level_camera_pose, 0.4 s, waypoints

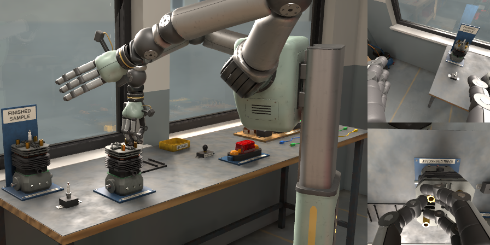R -170 459 1759, -1 100 1, -64 0 -77, 10, tips 0 -11 144, 23 -4 141, 0 17 148, -23 -4 141. L -263 192 1304, -78 50 38, 44 0 90, 126, tips 0 76 145, 23 -74 147, 0 -74 147, -23 -74 147. Base. Camera 661, 0 22 98, 100 -1 0
R457615690499600501436500423010t500500500i500500500m500500500r500500500 L434548576422550538544500590126t500500500i500500500m500500500r500500500 B500500500

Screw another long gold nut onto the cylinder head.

R457615688499600501436500423016t500495500i500509502m500505500r500509502
